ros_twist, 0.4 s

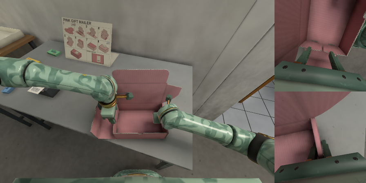R 395 -135 806, 40 -9 -91, 1 -99 10, 16. L 383 113 868, 2 0 -100, -100 1 -2, 61. Base. Head 0 52. Camera 141 0 1358, 62 0 -79, 0 -100 0

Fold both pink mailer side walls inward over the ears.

right_twist: {linear: {x: 0.000, y: -0.001, z: -0.009}, angular: {x: 0.00, y: 0.00, z: 0.00}}
right_gripper: {position: 0.011}
left_twist: {linear: {x: 0.000, y: 0.000, z: 0.000}, angular: {x: 0.00, y: 0.00, z: 0.00}}
left_gripper: {position: 0.062}
cmd_vel: {linear: {x: 0.000, y: 0.000}, angular: {z: 0.000}}
head: {pan: 0.00, tilt: 0.00}
